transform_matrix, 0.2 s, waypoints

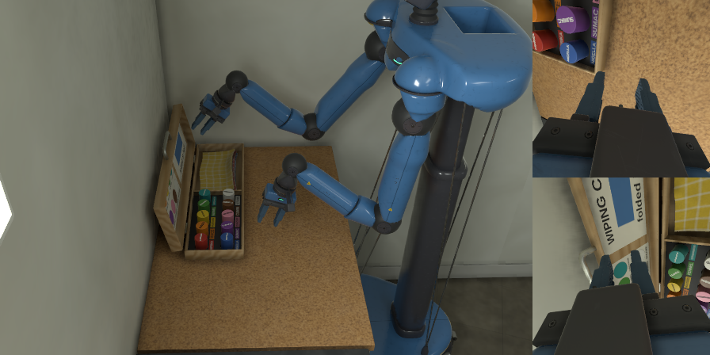R 689 -199 1085, 61 0 -79, -79 0 -61, 27. L 458 128 945, 34 0 -94, -94 -1 -34, 44. Base. Camera 514 1512 2154, -3 -80 -60, -100 3 1
right matrix: -0.003 -0.792 0.610 0.689 -1.000 0.000 -0.004 -0.199 0.003 -0.610 -0.792 1.085; gripper: 0.027
left matrix: 0.004 -0.939 0.343 0.458 -1.000 -0.005 -0.003 0.128 0.005 -0.343 -0.939 0.945; gripper: 0.044
base: 0.000 0.000 0.000

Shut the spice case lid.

right matrix: -0.003 -0.771 0.637 0.715 -1.000 0.000 -0.004 -0.176 0.003 -0.637 -0.771 1.095
left matrix: 0.006 -0.939 0.343 0.449 -1.000 -0.006 0.002 0.175 0.000 -0.343 -0.939 0.943
